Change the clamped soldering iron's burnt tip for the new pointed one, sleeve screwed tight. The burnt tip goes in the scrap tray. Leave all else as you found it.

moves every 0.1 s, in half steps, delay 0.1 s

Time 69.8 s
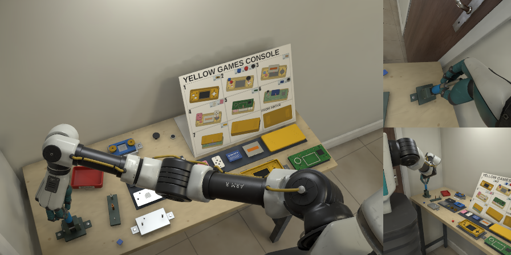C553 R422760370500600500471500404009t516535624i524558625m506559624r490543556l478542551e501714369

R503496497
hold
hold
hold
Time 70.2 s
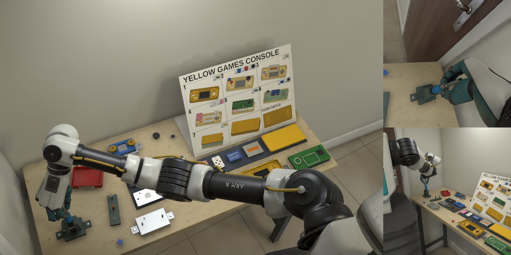C553 R422760370500600500471500404009t515535624i524557625m507560625r490543556l478542551e501714369

hold
R500496497500504500500t499507498i499497499m500497499
R500496497500512500500t501500500i500500501m500499500
R500496497502534499500t500498500i500502500m500502500
R500498497503556500500t500496500i500504500m500505500
R503498497500570500500t499493500i500510499m500508500r500499502l500499501
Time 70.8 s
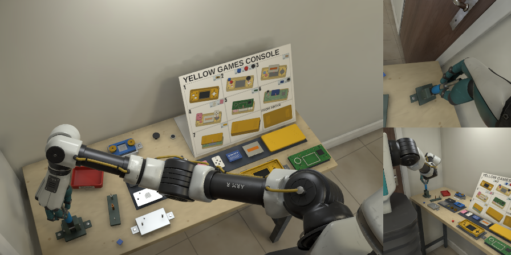C553 R421760369501600500456501410013t515532624i525559626m507561625r490543556l478542551e507721372

R504496499498582501500t499493499i500510499m500505500r500496503l500500503
R505496496498594501500t500496500i499506500r500499505l500499504
R503496495501600502500t500499500i499501500r500499504l501497504
R503496495500604500500r500501505l501498505
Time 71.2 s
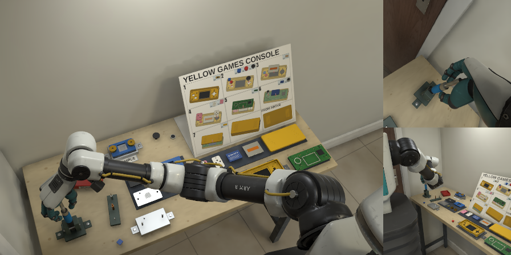C553 R422760370500600500414500450028t515526624i524569625m507567625r490541560l478541554e519733375

R502496496500606500500i500499500
R500498497500610500500r500500503
R500498497502612499500r500500502l500500502
R502496496502612499500
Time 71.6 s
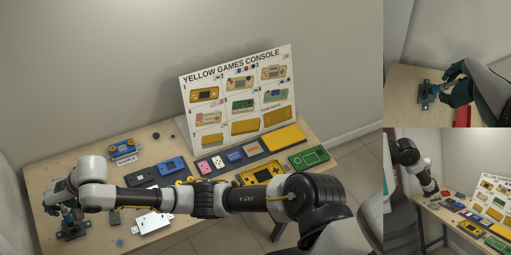C553 R422760369500600499402500522027t515526624i524568625m507567625r490541564l479539559e520740361

R502496496502610499500r500499501
R502496496502612499500
R502496496504584499500
R502496496503544497500
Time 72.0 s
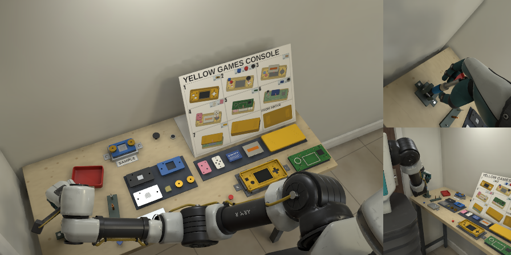C553 R421760369499600499444501583027t515526624i524568625m507567625r490540566l478539560e512737345

hold
hold
hold
hold
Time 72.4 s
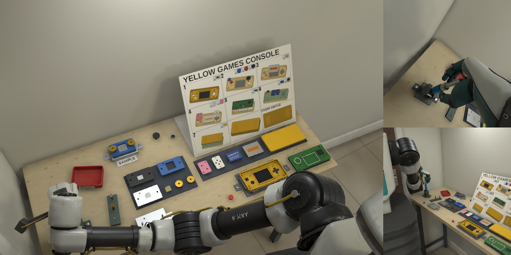C553 R421760369500600500453500588027t515526624i524568625m507567625r490540566l478539560e510736344

Rt500501500i500499500
Rt500505500i500495500m500496500
hold
Rt500504500i500495500m500496500
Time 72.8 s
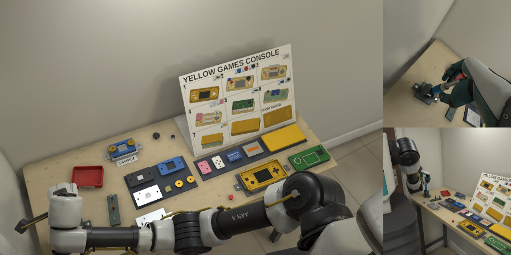C553 R421760369500600500453500588021t515529624i524565625m507565625r490540566l478539560e510736344

Rt500504500i500495500m500496500
Ri500495500m500496500
Rt500504500i500495500m500496500
Rt500504500i500499500m500501500
